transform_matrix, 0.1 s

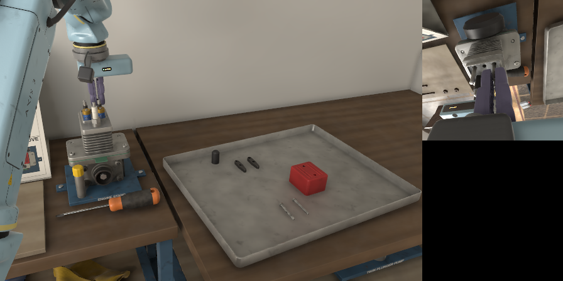R 595 -204 183, 0 0 -100, 1 -100 0, 4. Base. Camera -201 -146 507, 81 -33 -48, -36 -93 3
matrix: 1.000 0.005 -0.001 0.595 0.005 -1.000 -0.004 -0.204 -0.001 0.004 -1.000 0.183; gripper: 0.004
base: 0.000 0.000 0.000

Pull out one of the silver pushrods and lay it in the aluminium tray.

matrix: 1.000 0.005 -0.001 0.595 0.005 -1.000 -0.003 -0.204 -0.001 0.003 -1.000 0.189; gripper: 0.001
